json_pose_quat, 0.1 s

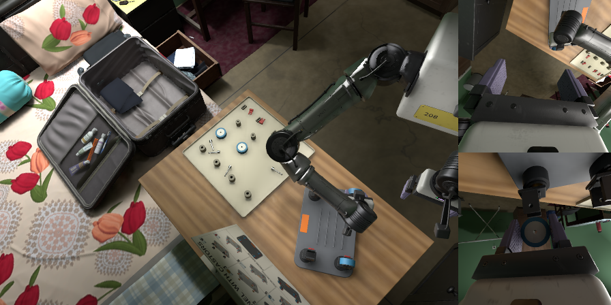R 303 -154 113, -61 -17 -77, 27 -96 0, 49. L 369 -18 465, 0 0 -100, 0 -100 0, 94. Base. Camera 753 -222 1299, -31 -33 -89, -48 87 -15
{"right": {"position": [0.303, -0.154, 0.113], "rotation": [0.047, 0.932, 0.128, -0.336], "gripper": 0.049}, "left": {"position": [0.369, -0.018, 0.465], "rotation": [0.000, 1.000, 0.000, 0.000], "gripper": 0.094}, "base": [0.000, 0.000, 0.000]}

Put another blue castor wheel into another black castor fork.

{"right": {"position": [0.303, -0.153, 0.107], "rotation": [0.049, 0.932, 0.129, -0.334], "gripper": 0.039}}
